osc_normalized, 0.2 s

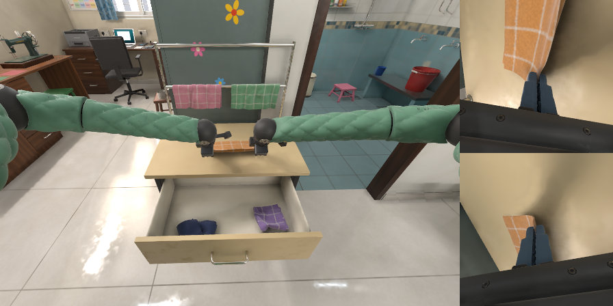R 824 -123 834, 56 1 -83, -83 -3 -56, 2. L 816 94 833, 56 2 -83, -83 -2 -56, 2. Base. Head 0 39. Camera 150 0 1365, 77 0 -64, 0 -100 0

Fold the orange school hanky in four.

[-0.088, -0.002, -0.036, 0.000, -0.025, 0.001, 1.00, -0.088, -0.001, -0.039, 0.001, -0.020, 0.001, 0.98, 0.000, 0.000, 0.000, 0.000, 0.000]
